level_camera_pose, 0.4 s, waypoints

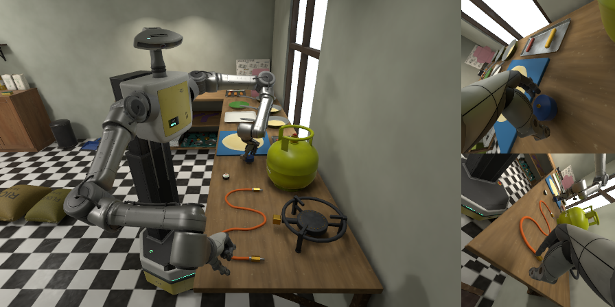R -28 642 457, 40 91 -4, 11 0 99, 17, tips 15 27 134, 16 74 136, 7 47 80, -11 44 71. L 92 684 1197, -21 97 8, -54 -5 -84, 76, tips 11 -5 133, 26 -97 135, 7 -97 135, -11 -44 71. Base. Camera 732, -1 49 87, 100 3 0
R493661364540591496511500599017t500500500i500500500m500500500r500500500 L523671549479597508446495416076t500500500i500500500m500500500r500500500 B500500500

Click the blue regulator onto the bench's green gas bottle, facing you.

Ri499500500 L523673549500600500478500403076
